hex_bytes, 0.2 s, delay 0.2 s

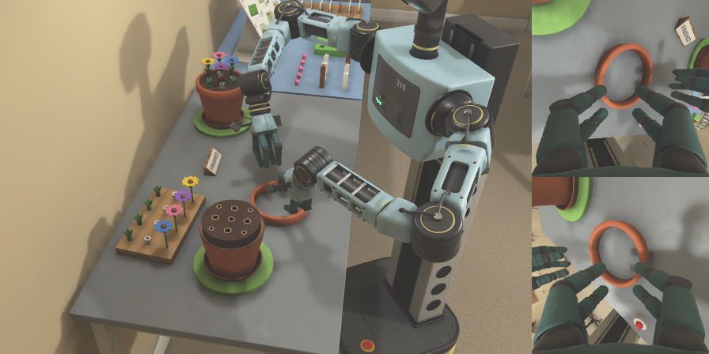R 14 931 1225, 19 84 -52, -28 55 79, 36, tips 18 -26 131, 19 26 131, -19 26 131, -19 -26 131. L 68 928 1076, -19 84 51, -29 -54 79, 36, tips 19 26 131, 19 -26 131, -19 -26 131, -19 26 131. Base. Camera 1038, 0 63 78, 100 0 0

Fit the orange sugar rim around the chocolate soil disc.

7FD7FE804800800800AC38008008008008008008008008008008008007FE7FB7FF800800800ADC800800800800800800800800800800800800800800800
